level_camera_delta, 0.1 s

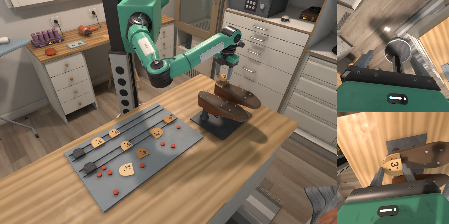R 281 595 976, 0 100 1, 69 1 -72, 53. L 233 426 1558, 0 100 0, -12 0 -99, 110. Base. Camera 797, 0 65 76, 100 0 0

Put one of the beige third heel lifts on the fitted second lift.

R500508500500500500490 B500500500
